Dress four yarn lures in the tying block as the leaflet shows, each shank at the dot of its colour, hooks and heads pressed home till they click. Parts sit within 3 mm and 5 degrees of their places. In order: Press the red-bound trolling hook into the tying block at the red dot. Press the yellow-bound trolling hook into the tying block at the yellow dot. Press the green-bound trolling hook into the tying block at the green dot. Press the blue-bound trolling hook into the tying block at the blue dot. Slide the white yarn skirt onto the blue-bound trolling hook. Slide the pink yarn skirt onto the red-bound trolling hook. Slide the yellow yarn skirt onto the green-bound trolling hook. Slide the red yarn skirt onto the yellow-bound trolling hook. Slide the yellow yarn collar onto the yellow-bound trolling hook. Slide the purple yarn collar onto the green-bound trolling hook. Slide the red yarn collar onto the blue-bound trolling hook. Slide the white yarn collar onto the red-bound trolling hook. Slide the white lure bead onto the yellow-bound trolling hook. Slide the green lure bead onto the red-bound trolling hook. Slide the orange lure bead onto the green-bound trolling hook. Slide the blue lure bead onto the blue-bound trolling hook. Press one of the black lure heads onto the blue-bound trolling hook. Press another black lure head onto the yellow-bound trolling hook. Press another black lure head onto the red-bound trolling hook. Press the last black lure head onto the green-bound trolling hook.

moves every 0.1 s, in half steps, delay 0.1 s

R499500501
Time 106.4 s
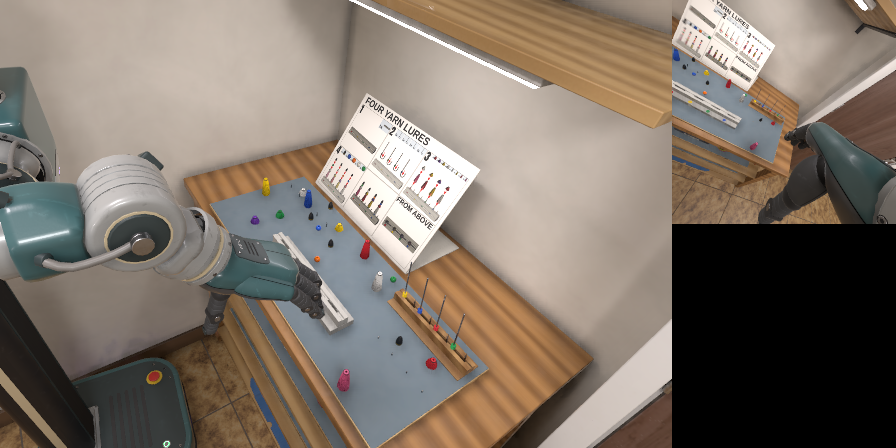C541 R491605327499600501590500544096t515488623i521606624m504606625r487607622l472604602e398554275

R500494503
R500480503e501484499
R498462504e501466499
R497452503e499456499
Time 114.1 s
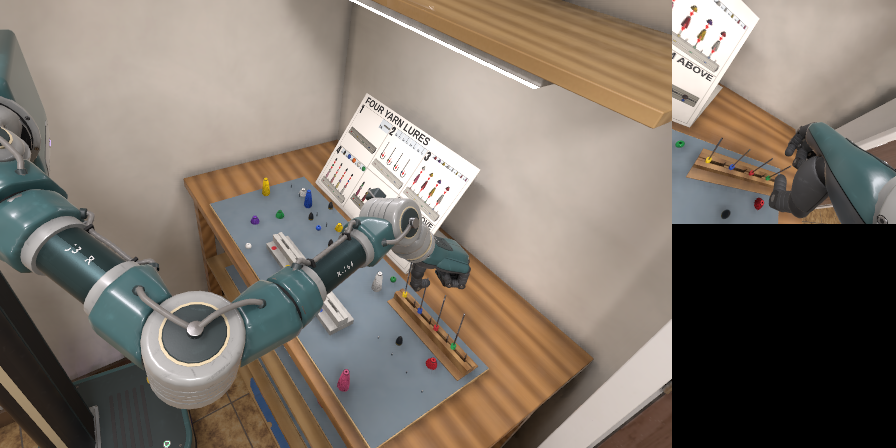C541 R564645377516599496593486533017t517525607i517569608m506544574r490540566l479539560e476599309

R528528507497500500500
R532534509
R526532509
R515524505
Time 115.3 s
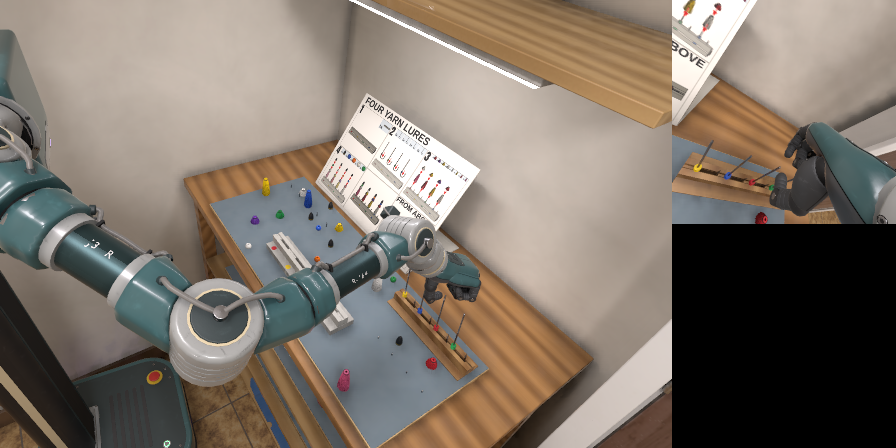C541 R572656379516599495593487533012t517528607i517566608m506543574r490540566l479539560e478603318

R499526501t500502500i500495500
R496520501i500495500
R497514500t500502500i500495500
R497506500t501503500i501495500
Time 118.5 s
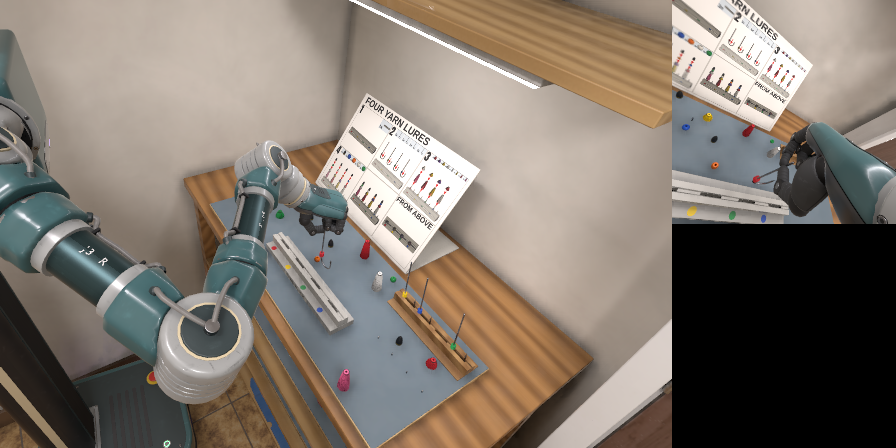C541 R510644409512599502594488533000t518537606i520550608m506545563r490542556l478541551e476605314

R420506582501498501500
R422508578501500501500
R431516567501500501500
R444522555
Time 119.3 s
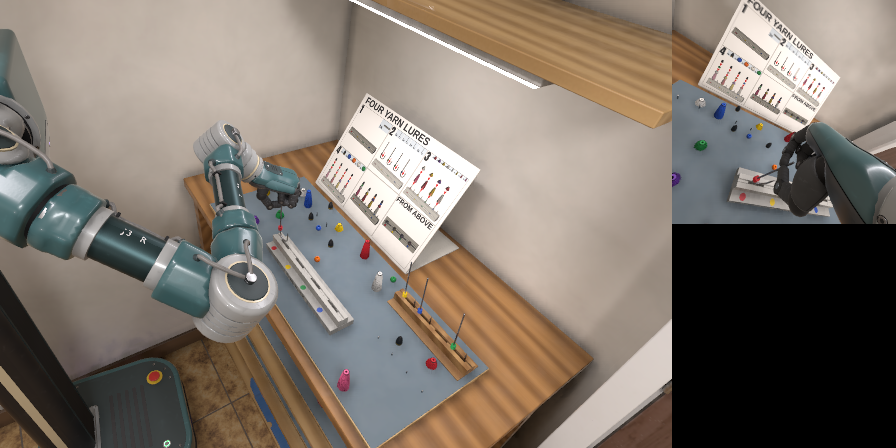C541 R487651432511599503594489533000t518537606i520550608m506545563r490542556l478541551e479618341

hold
R498500504495506497500
R501500507489512494500
R500502508490510495500
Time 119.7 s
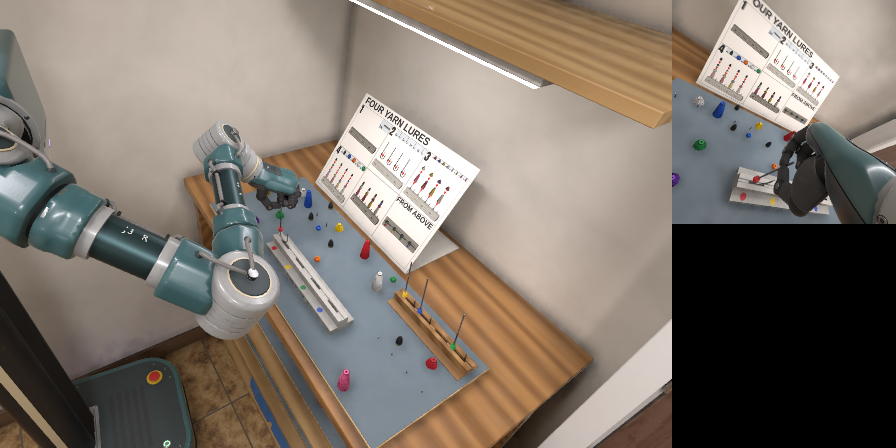C541 R487651433512599501594488531000t518537606i520550608m506545563r490542556l478541551e479618343

R498504504
R499510499497500500500
R499516499
R497522500
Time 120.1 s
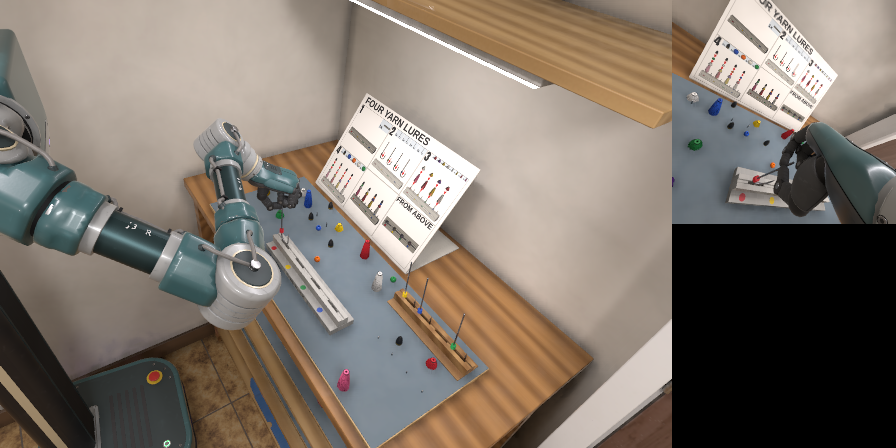C541 R488653433514599496595488529000t518537606i520550608m506545563r490542556l478541551e479618347

R496522501
R496518501
R499514501
R499510501
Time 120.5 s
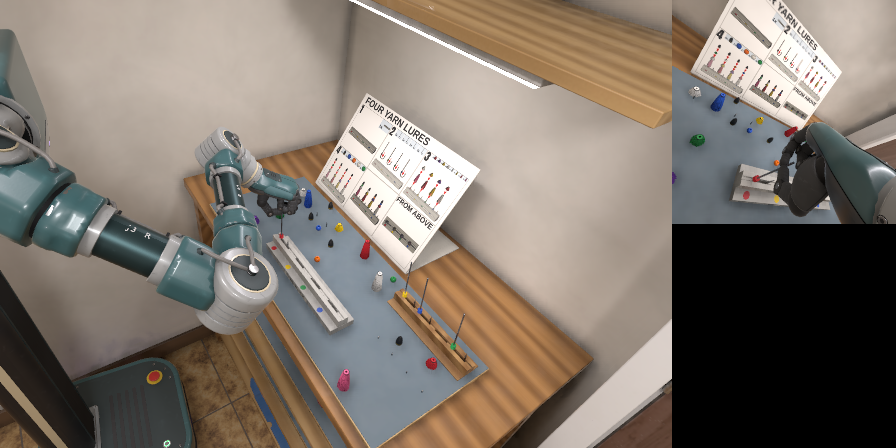C541 R488657433514599496595488529000t518537606i520550608m506545563r490542556l478541551e478620346

R497508500
R497508500
R497508500
hold
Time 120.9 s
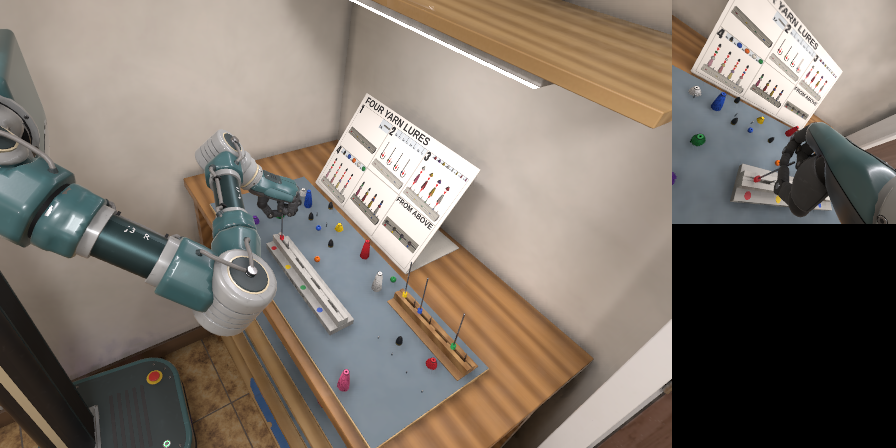C541 R488658433514599497595488529000t517537605i520550608m506545563r490542556l478541551e478621346

hold
R497500500t502505499i501494496r500501500
R497494500
hold
Rt501507498i497494496
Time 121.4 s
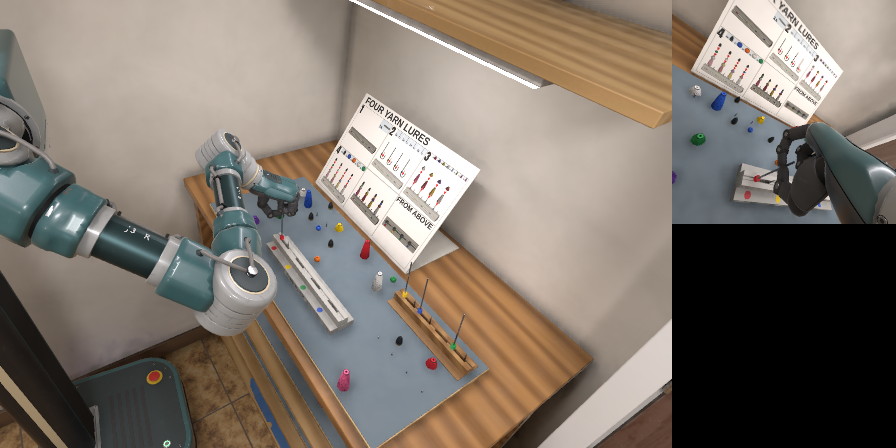C541 R488658433513599497595488529000t518537606i524548607m506545563r490543556l478541551e478621346

Rt501506498i497495496
R497496500
Rt503506497
Rt503507497
Ri500493494
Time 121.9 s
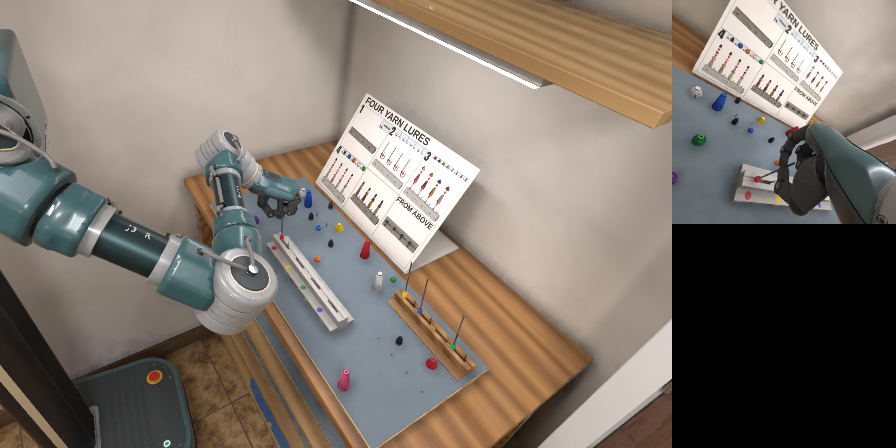C541 R488658433514599497595488529000t517537607i522550608m506545563r490543556l478541551e478621346

hold
Rt501505497i500494495
R497500500t500502499i501497498
Rt500499500i502500500
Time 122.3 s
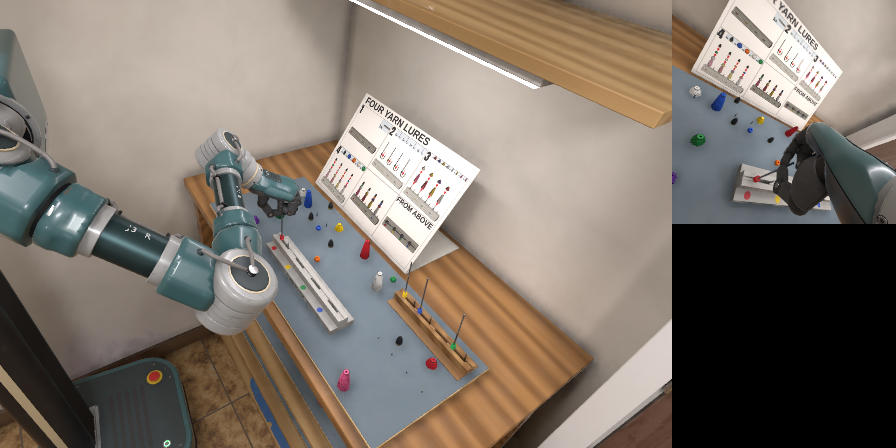C541 R488658433514599496595488529000t518537607i519550608m506545563r490543556l478541551e478621346

Rt500499500i502501501
Rt500498500i501502501
R499500501t500497500i500503501
Rt500495500i500509500m500499503r500499502l500499501
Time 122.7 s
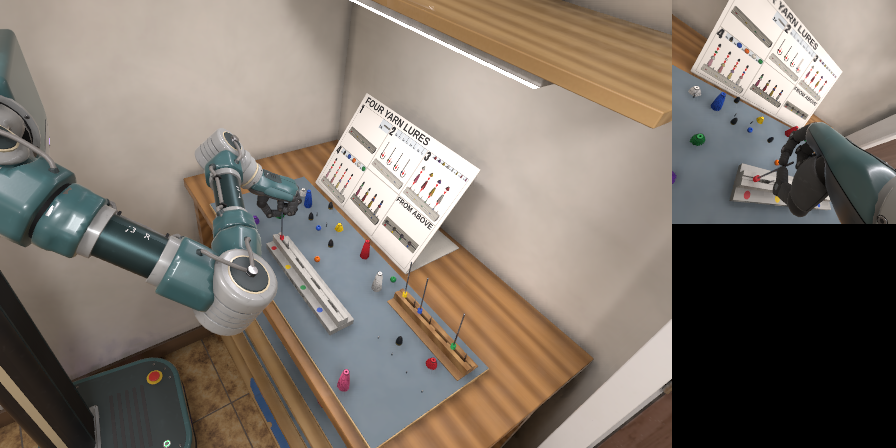C541 R488658433514599496595488529000t518535607i521552609m506545563r490543556l478541551e478621346

Rt500490500i499514499m500499506r500498504l500499504
R499498499t499490500i498515499m500500506r500499503l500499503
R508496491i497509499m500500506r500499506l501499505
R521492479t499498499m500500505l501499504
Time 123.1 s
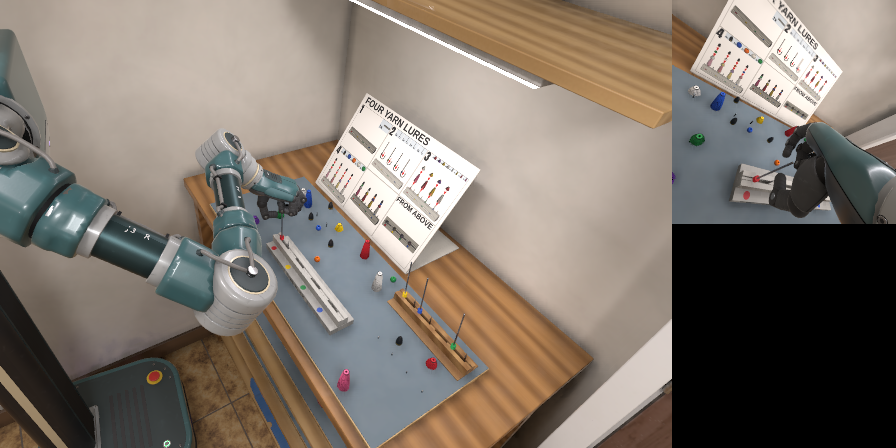C541 R488658433513599496595488529016t518525607i520567608m506544569r490541560l478540554e478621346

R540490461i498501500m500500504r500499505l501499504e507476448
R557488447500498497500t500501500i499500500r500500502e505468431
R566486436r500500502e502466421
R573484432m500500501l500500501e498464419
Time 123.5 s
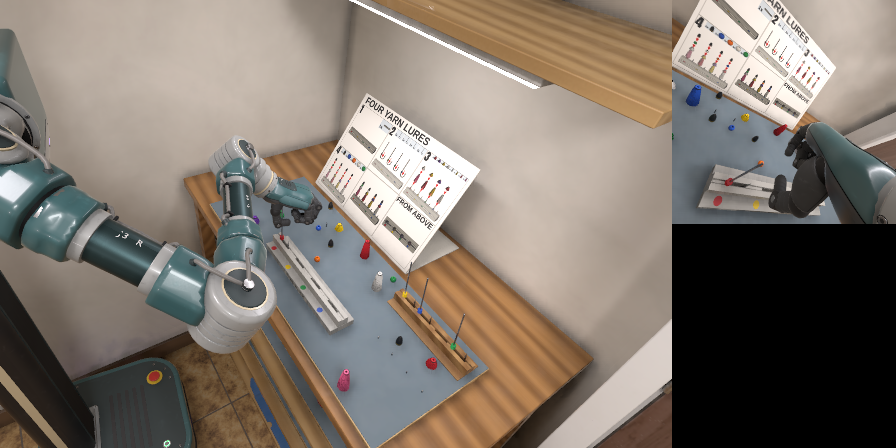C541 R498656424514599496595487529017t517524606i517569608m506544573r490540565l479539559e479616336

R579482435500498500500
R584482441500496500500
R588484448499496499500
R592482456500498497500
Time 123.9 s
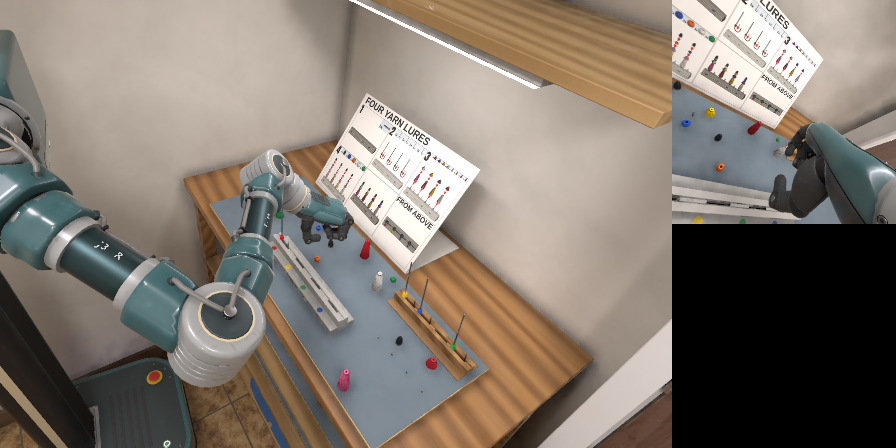C541 R516653410514599496594487531017t517525607i517569608m506544574r490540566l479539560e478609321

R595482466500498497500
R598484472e505476493
R600486477501498499500
R600488483501498499500
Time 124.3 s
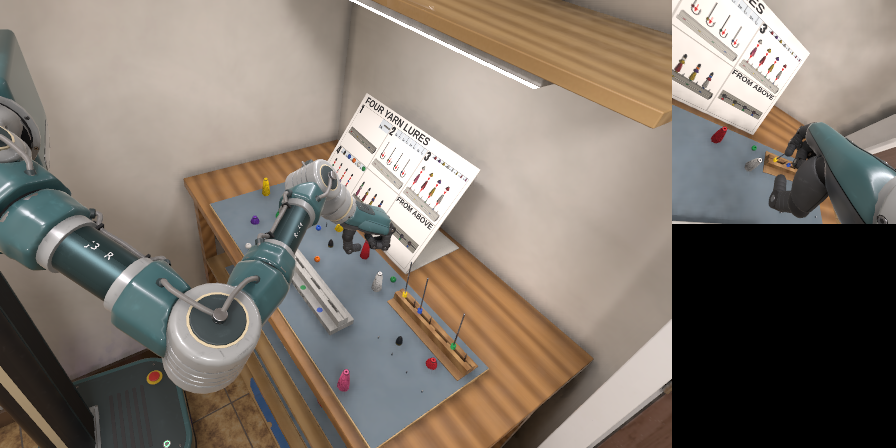C541 R537650403515599496594487533017t517525607i517569608m506544574r490540566l479539560e478604317

R591498488
R578508492499498499500
R551518494
R526522499500500497500
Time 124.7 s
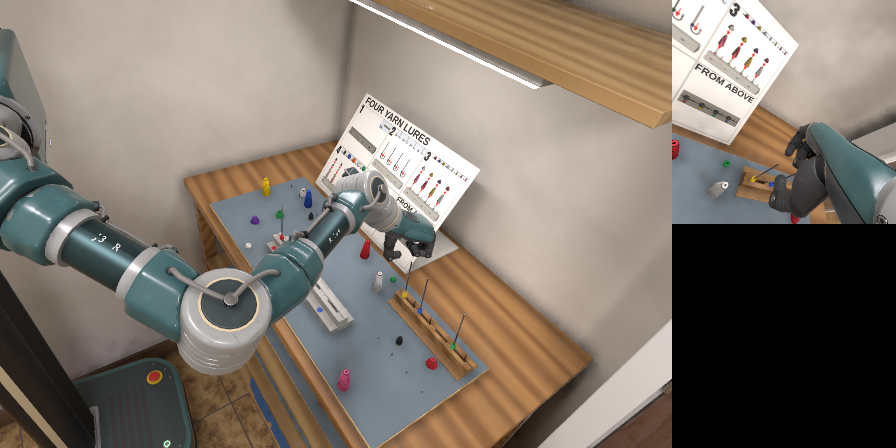C541 R556651400515599496593487534017t517525607i517569608m506544574r490540566l479539560e480603321

R507516499
hold
hold
hold
R497500503
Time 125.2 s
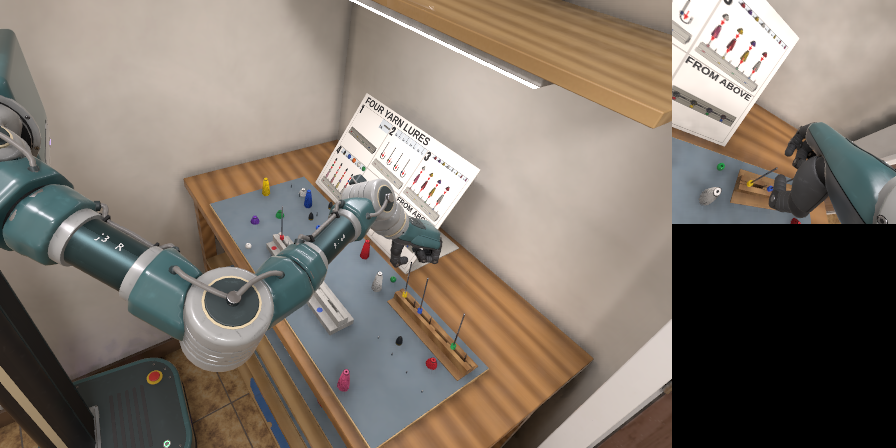C541 R558653400516599496593486534017t517525607i517569608m506544574r490540566l479539560e480604323

R497502503t500503500i500497500
R497514503t500505500i500495500
R499528501i500495500
R499534501499500501500i500495500
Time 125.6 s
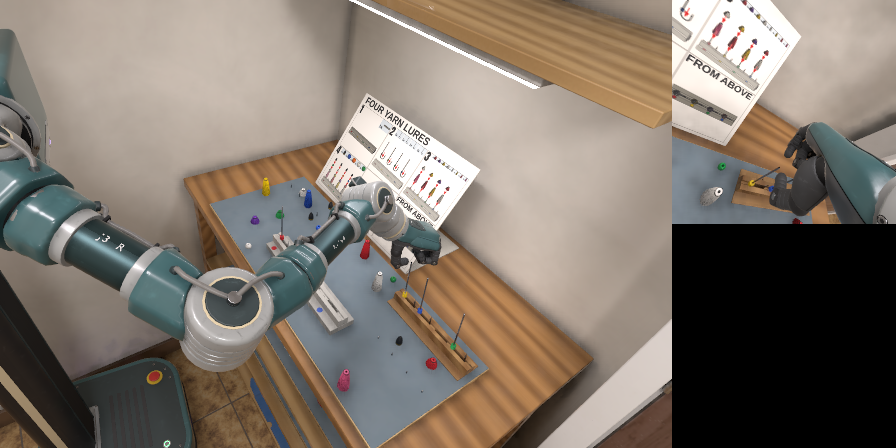C541 R558655400516599496593486534012t517528607i517566608m506544574r490540566l479539560e480604323

R497530500t500502500i500495500
R497520500500500500500i501495500
R497514500t501503500i501495500
Rt501503500i501495500e503498503
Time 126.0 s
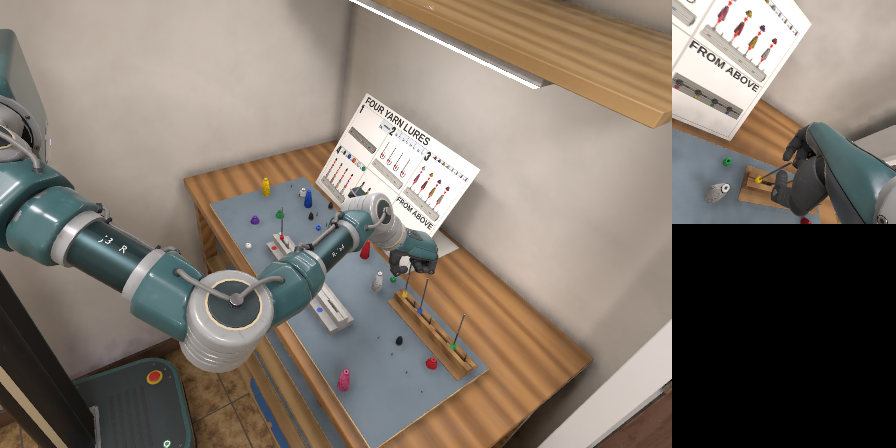C541 R558661400515599496593487534006t517531607i518560608m506544574r490540566l479539560e480607324

Rt500504500i500495500
Rt499504499i500495499
Ri501495499
Rt500503500
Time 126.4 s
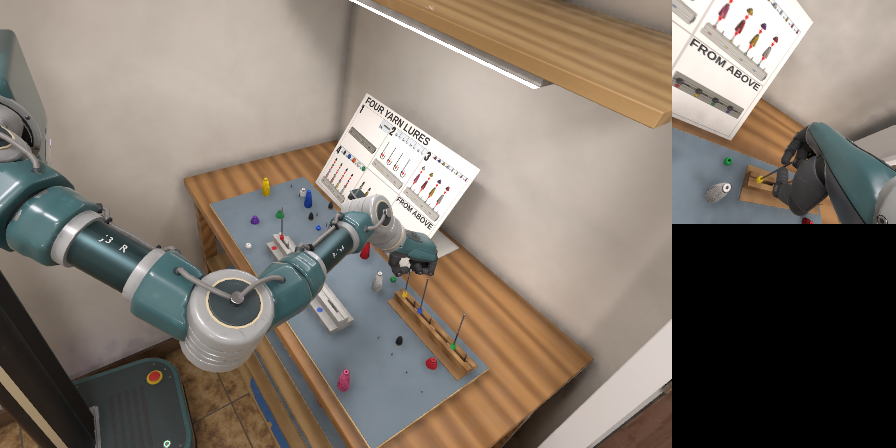C541 R558662400515599496593487534000t517535607i519554608m506544574r490540566l479539560e480607324

Rt500503500i500498500
Rt501499500
Rt500501498i500497498m500500499r500500499l500500499
Rt501503497i501496497m500500497r500500497l501500497
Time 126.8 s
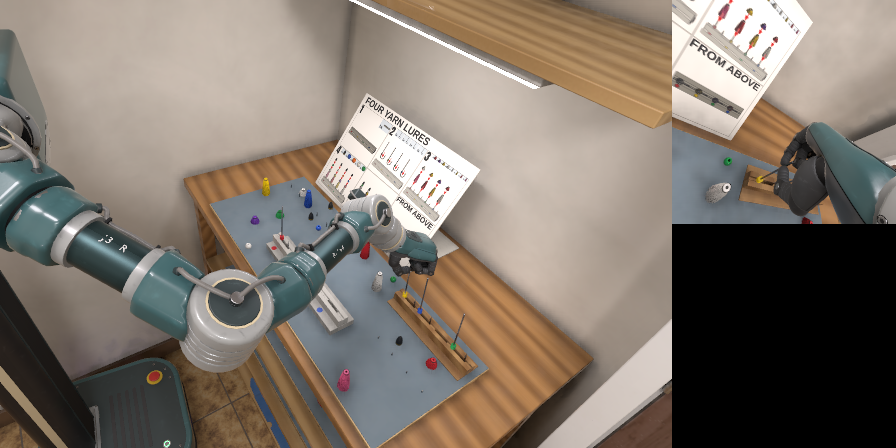C541 R558662400515599496593487534000t518536607i519552608m506544574r490540566l479539560e480607324

hold
Rt501505498i501496498m500500497r500500497l501501497
R496486501t500504499m500500497r500500497l501501497
R496472501m500500497
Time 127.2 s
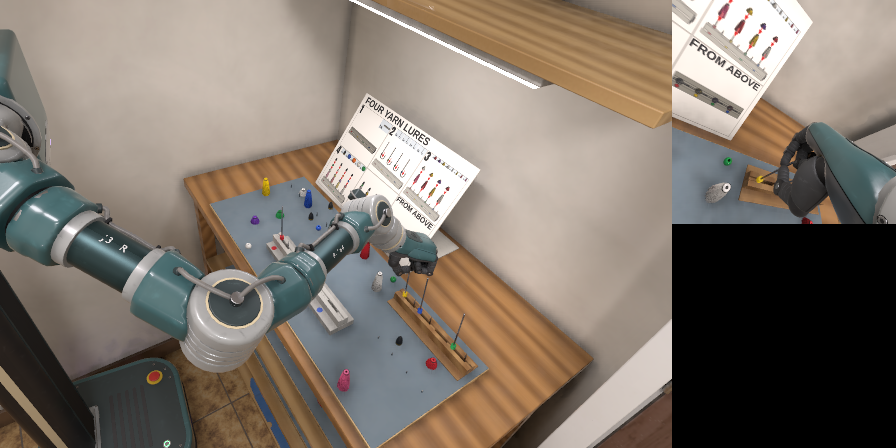C541 R558662400515599496593487534000t518537605i520551607m506544571r490540562l479540556e480607324

R491456502t500505498m500500497r500500497l500500498
R481448506i500495498m500500497l500500498
R462442512m500500497r500501497l500500498
R441442518501500501500i501495497m500500497l500501498
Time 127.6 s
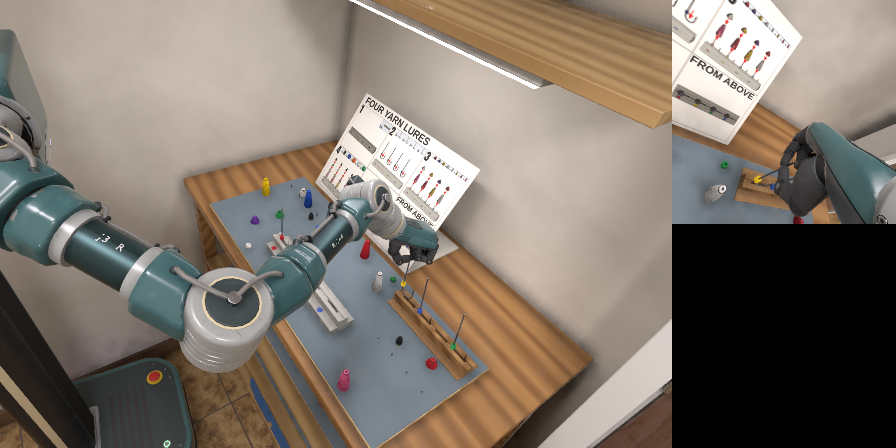C541 R556653400516599496593487534000t517537606i519551608m507544567r490540559l479540553e480604323

R418456525503500503500t501506497m500500497r500501498
R402476531503500503500i501494496m500501498r499501498e496494487
R396496534503500503500l500501499
R395506532504500504500m500501499r499501499
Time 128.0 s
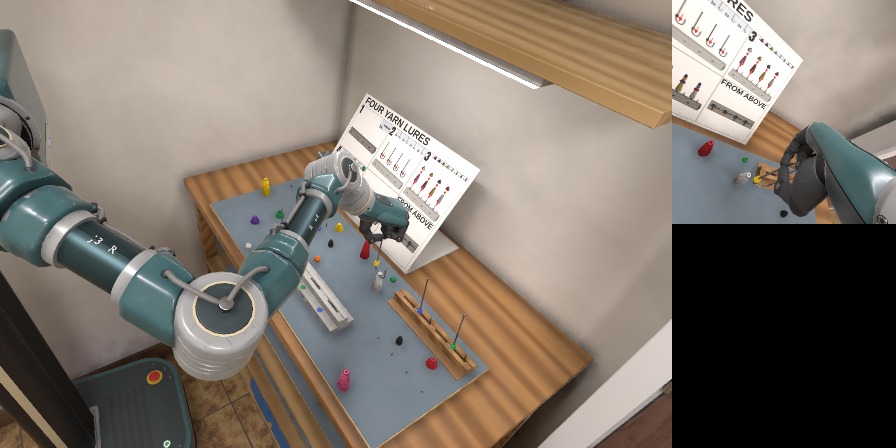C541 R539645406515599498593487533000t517537606i519550608m507544563r490542557l479541552e479602319

R395512532504500504500
R395510532505500503500
R396512534
R400514533503500503500e501520516
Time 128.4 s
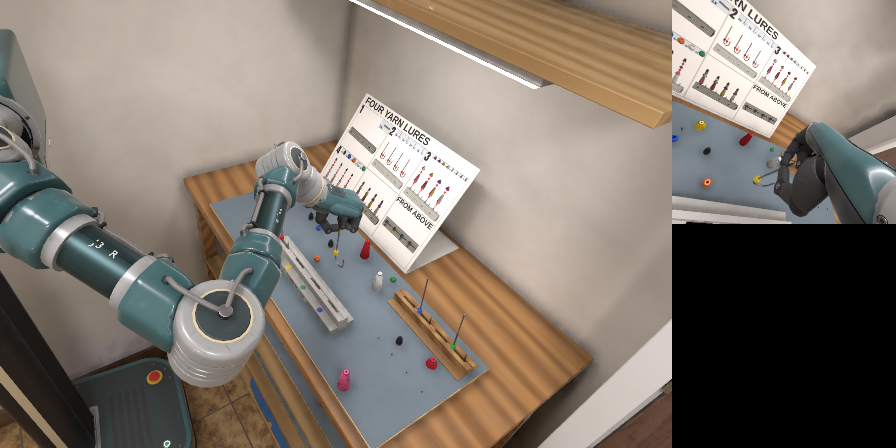C541 R517647412513599502594487533000t517537606i519550608m507545563r490542556l478542551e478605319

R413514529503500503500e502516520
R428514521
R448514514
R467514511
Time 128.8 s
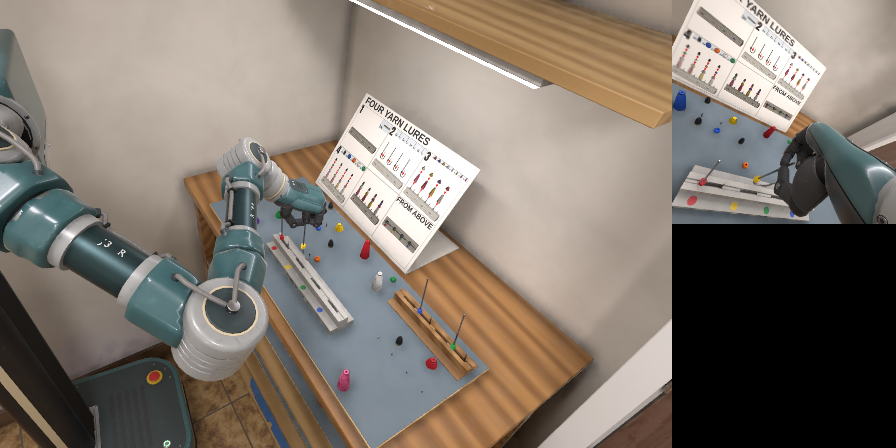C541 R500650418511599504594488533000t517537606i519550608m507545563r490542556l478542551e478610323

R484508506501500501500
hold
hold
R496500501497498500500
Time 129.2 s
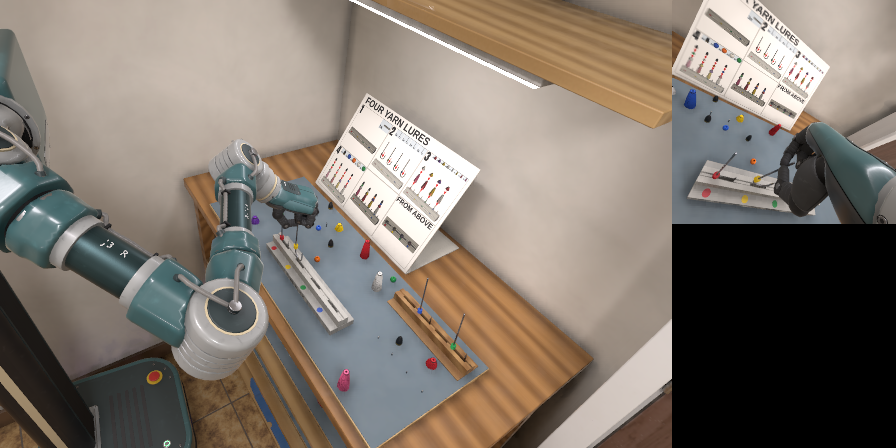C541 R498651419511599504594489532000t517537606i519550608m507545563r490542556l478542551e478612325

R496502504490492495500
R497504505485488492500
R496504504489490494500
R496504501
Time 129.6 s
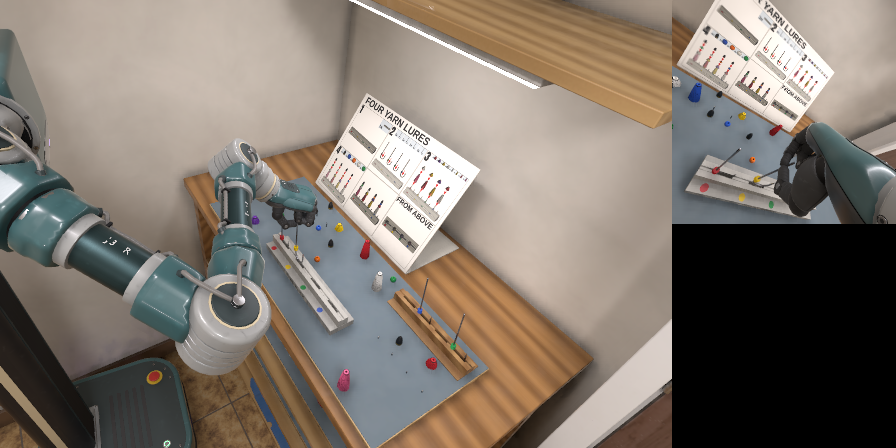C541 R497652419514599498591488539000t517537606i519550608m507545563r490542556l478542551e479611326

R497504500
R499508501
R499508501
R497508500
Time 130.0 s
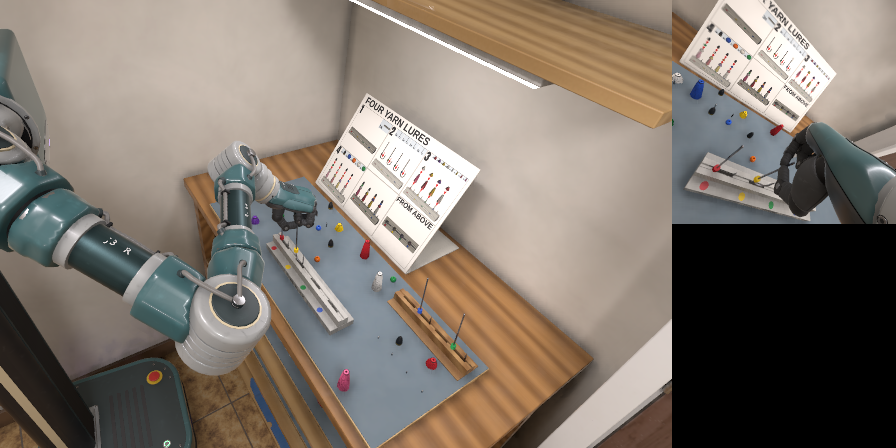C541 R497654419514599498591488540000t517537606i519550608m507545563r490542556l478542551e478612326

R497508500
R497508500
hold
hold
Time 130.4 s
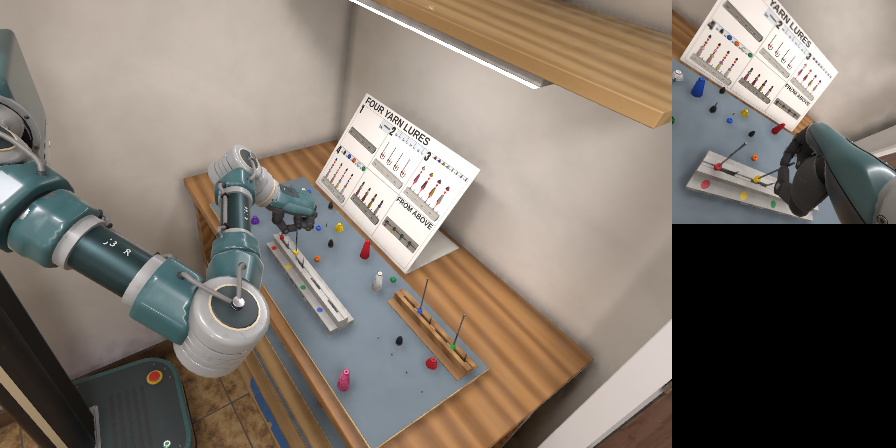C541 R497655419514599498591488540000t517537606i519550608m507545563r490542556l478542551e478613326

hold
R499504501
R500510503499502501500
R499514501
R499512501
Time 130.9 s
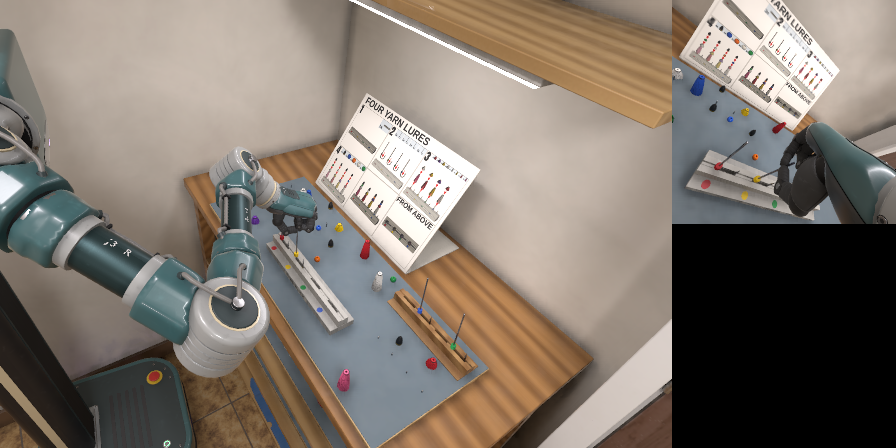C541 R498657419514599497591489539000t517537606i519550608m507545563r490542556l478542551e478613327

R499510501
R497508500t501505498i501495497r500501500
R497510500
hold
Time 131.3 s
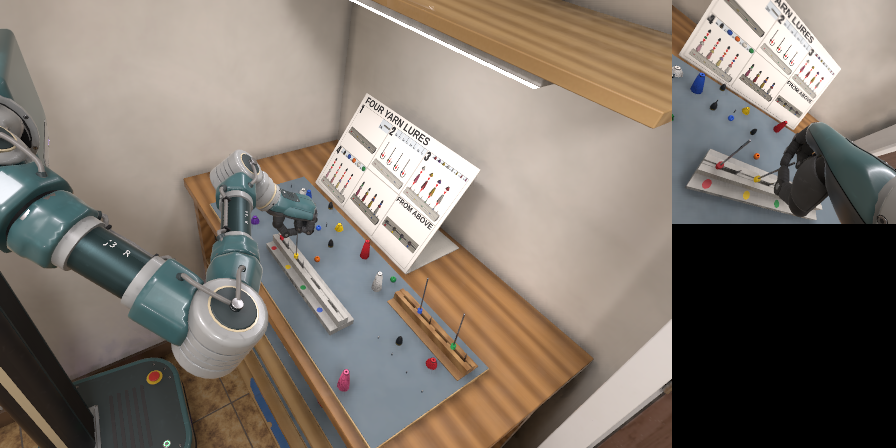C541 R498658419514599497591488539000t517537606i519550607m507545563r490543556l478542551e477614327

R499508501
hold
R499500501
R499494501
Rt501507498i501494497
hold
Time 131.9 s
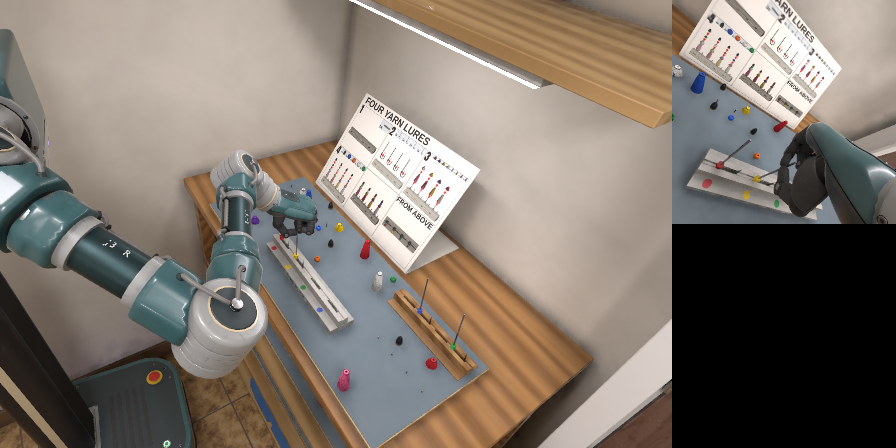C541 R498658419513599497591489539000t517536606i519550607m507545563r490543556l478542551e477614327

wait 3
R497496500
R497494500
R499494501
hold
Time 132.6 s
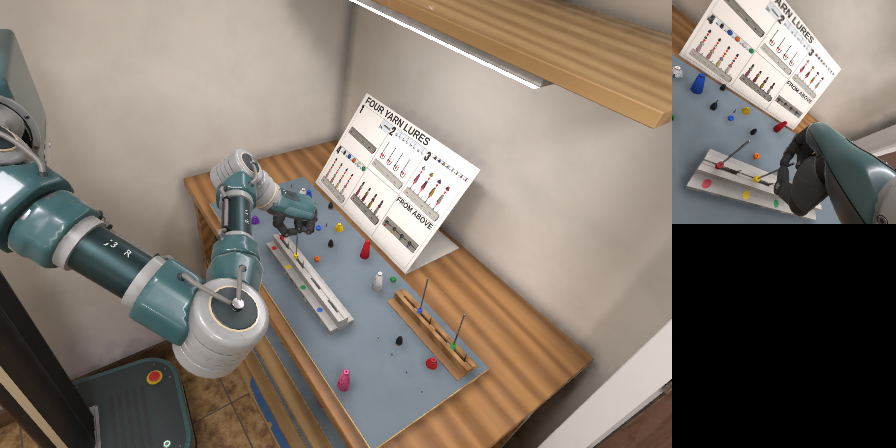C541 R498658419514599497591489539000t517537607i519550608m507545562r490543556l478542551e478614327

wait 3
R499498501t500504498i500497498
Rt500501500i500500501
Rt500499500i500501500
Rt500498500i500502500
Rt500498499i500502500
Rt500498499i499503500
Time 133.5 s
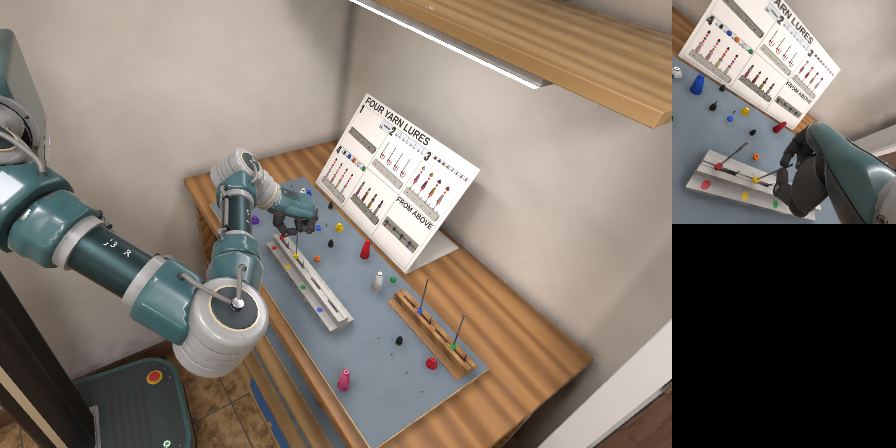C541 R498657419514599497591488539000t517534608i519551608m507545562r490543556l478542551e478614327

R496500501t500492499i498511500m500499504r500498503l500499503
R497500500t500489500i498516499m500498507r500497504
R509498492t499491499i498514499m500500506r500497504l501498506
R527494482t500497500m500500506r500499505e500482476
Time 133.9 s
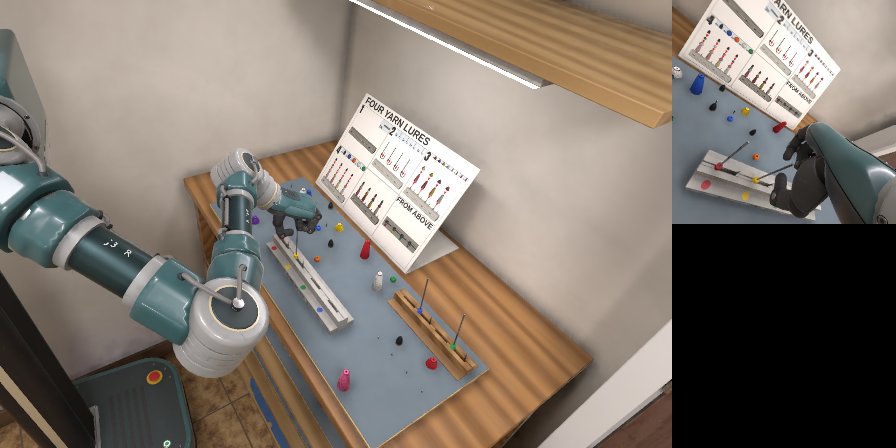C541 R498658419514599497591489539014t517525607i517565608m507543568r490540559l478541554e478614327

R551490468t500501500m500500505r500500504l500500503e499472463
R569488457501502499500r500501503l500500502e496470453
R582488448m500500502r500500502l500500502e491470451
R587486444r500500502e489470451
